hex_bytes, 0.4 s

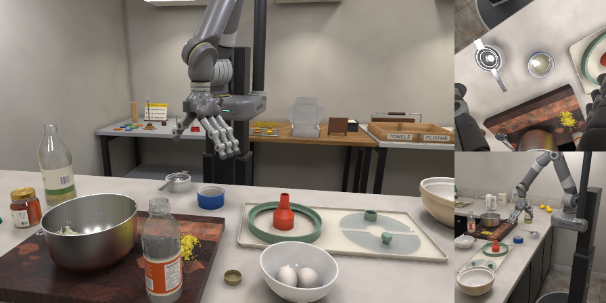R -82 262 932, -1 100 0, 76 1 -65, 152, tips 0 -120 156, 30 119 160, 0 119 160, -30 119 160. Base. Camera 445, 0 28 96, 100 0 0

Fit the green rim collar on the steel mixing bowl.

8C6CA892280480A9C2000800800800800800800800800800800800800800800800
